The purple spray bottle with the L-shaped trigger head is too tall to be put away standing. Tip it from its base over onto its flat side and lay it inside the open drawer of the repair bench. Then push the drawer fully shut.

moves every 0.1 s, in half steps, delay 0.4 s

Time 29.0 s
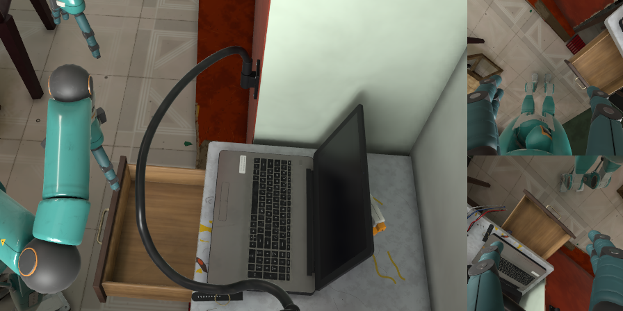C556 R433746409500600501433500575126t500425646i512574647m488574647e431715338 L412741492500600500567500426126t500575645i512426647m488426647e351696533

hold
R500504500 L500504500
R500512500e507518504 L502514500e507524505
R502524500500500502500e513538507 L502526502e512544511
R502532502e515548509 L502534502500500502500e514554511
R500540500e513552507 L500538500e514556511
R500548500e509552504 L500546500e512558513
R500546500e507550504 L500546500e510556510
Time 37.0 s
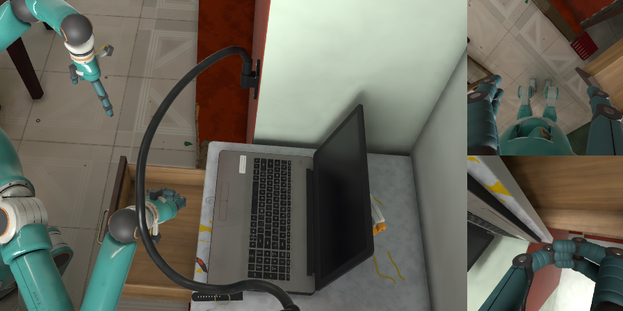C556 R477806422546558567411534531000t500526622i512518620m488518620e421814328 L412795492501600500567500426126t500575645i512426647m488426647e367767543

R558466518509496465500t500473521
R563464523507498463500t500476520
R570464528507500463500t500471523
R572466529505502466500t500475521
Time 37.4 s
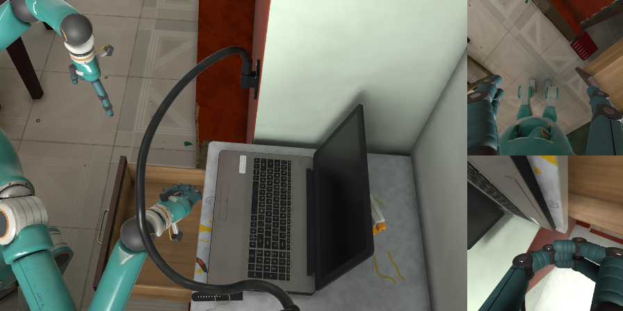C556 R489799426554537575422555529000t500527622i512518620m488518620e423821331 L412795492501600500567500426126t500575645i512426647m488426647e367767543

R570470528502504470500t500470522i500501492e540486524
R553480521502504478500t500469523e527486516
R525492509502502488500t500470523
Rt500469523
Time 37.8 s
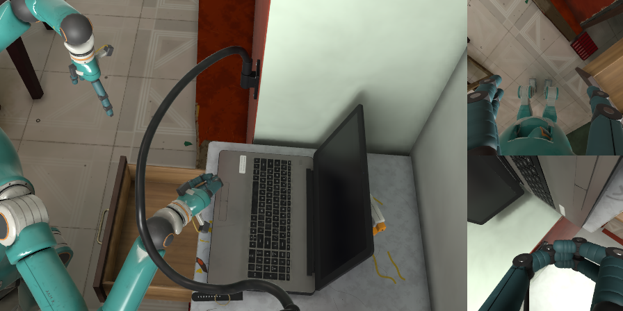C556 R502792430560520578437571530000t500527622i512518620m488518620e428822335 L412795492501600500567500426126t500575645i512426647m488426647e367767543

Rt500470523
hold
Rt500467524i500502495m500502495
Rt500455528i500511511m500511511
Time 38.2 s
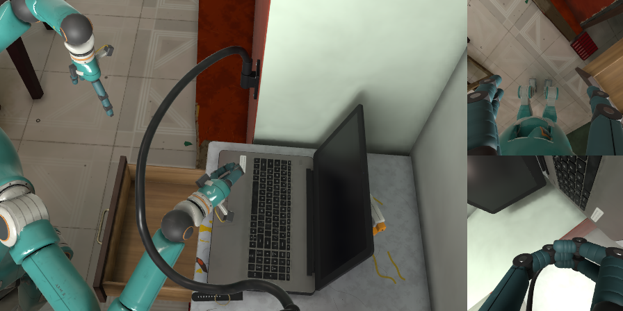C556 R513787435563508577450580533000t500527622i512518620m488518620e435820339 L412796492501600500567500426126t500575645i512426647m488426647e367767543

Rt500427531i500534525m500534525
Rt500404523i500551525m500551525
Rt500409511i500553515m500553515
Rt500452491i500529502m500529502
Ri500514498m500514498
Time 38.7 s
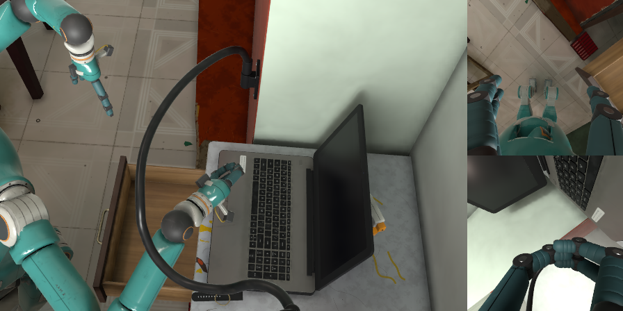C556 R513787435564508577450580533000t500525625i512518622m488518622e434820339 L412795492501600500567500426126t500575645i512426647m488426647e367767543

Rt500494497i500505499m500504499
Rt500499500i500502500
R516498509498504498500t500509501i500491501m500491501
R546496524496512491500t500513501i500486501m500487501
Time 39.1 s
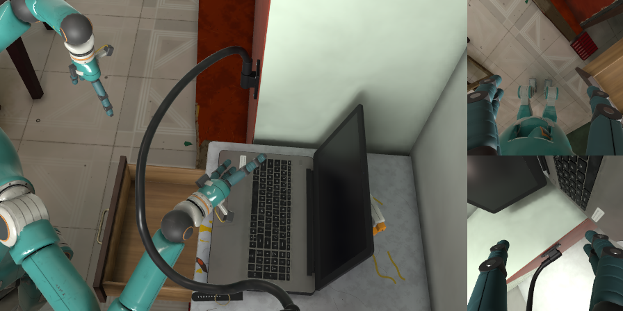C556 R513787435564508577450580533126t500428648i512572647m488572647e434820339 L412795492501600500567500426126t500575645i512426647m488426647e367767543

R574494537493520484500t500512500m500489500
R589488544491524482500t500508499i500491499m500490499
R591482547489526484500t500506499i500490499m500490499
R589480546488530487500t500506500i500490500m500489500e565466574
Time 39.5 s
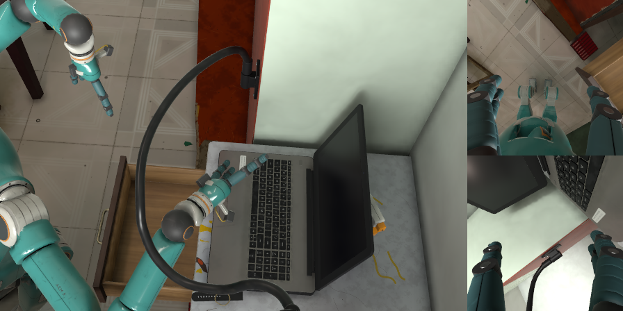C556 R516787436566508575453581533126t500427647i512571647m488571647e438818341 L412795492501600500567500426126t500575645i512426647m488426647e367767543

R580476540487532491500t500507499i500495500m500495500e557454571
R564470529486528497500t500507499i500495500m500495500e546440558
R554468517485526501500t500500501i500497500m500497500e536440552
R549464510487526505500t500495500i500499500m500499500e531442551
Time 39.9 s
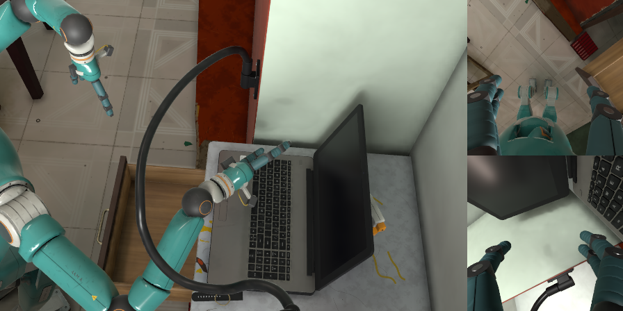C556 R532784444577504564467588534104t500438646i512559647m488559646e448815351 L412795492501600500567500426126t500575645i512426647m488426647e367767543

R546458503486524509500t500502500i500499500m500499500e529454559
R543452498483522513500i500499500m500499500
R544446494482520517500t500515500i500489500m500489500
R547442487482516521500t500503500i500499500m500499500
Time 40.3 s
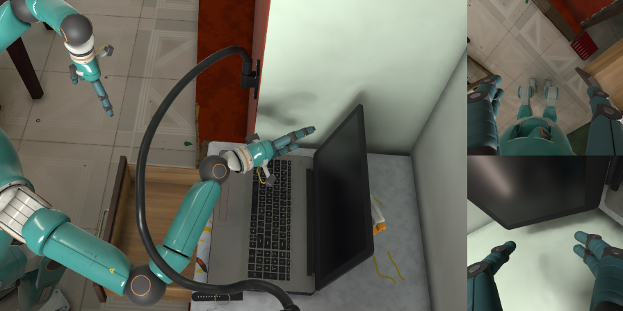C556 R548778450589506545478592531090t500445646i512552647m488552646e459803365 L412796492501600500567500426126t500575645i512426647m488426647e367767543

R545444478484512521500m500502500
R542454474485510522500i500505500
R533468476488506518500
R522478482491502515500
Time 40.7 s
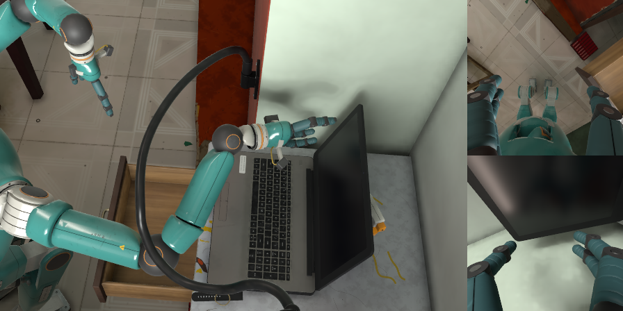C556 R558769448594520527473593525084t500448646i512549647m488549646e465795381 L412795492501600500567500426126t500575645i512426647m488426647e367767543

R511488488495502507500
hold
hold
R500498500
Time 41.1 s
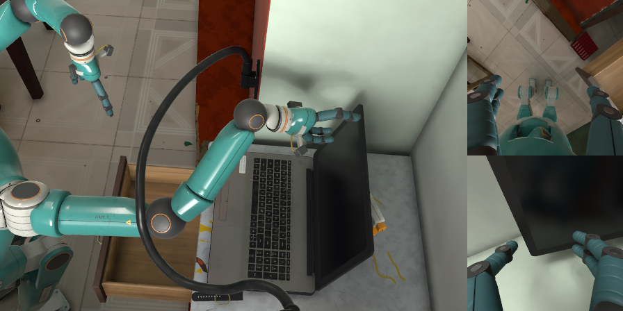C556 R568760442590540517458589516085t500448646i512551647m488551646e468782399 L412796492501600500567500426126t500575645i512426647m488426647e367767543

R500498498500500500500
R505500485495498503500
R508504469490498508500
R509506463488498510500
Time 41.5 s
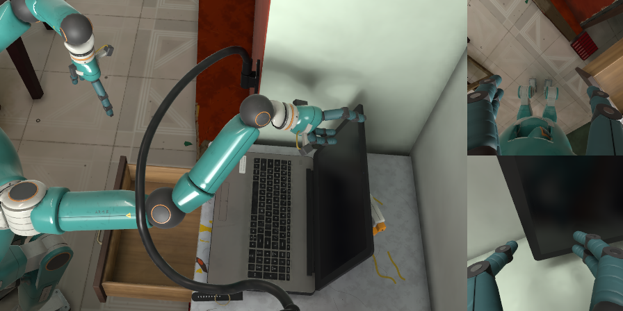C556 R569759441589542515456589515086t500448646i512551647m488551646e468782400 L412796492501600500567500426126t500575645i512426647m488426647e367767543

R511504465488496510500
R511506467487496512500
R508506471485496511500
R507506475488498508500
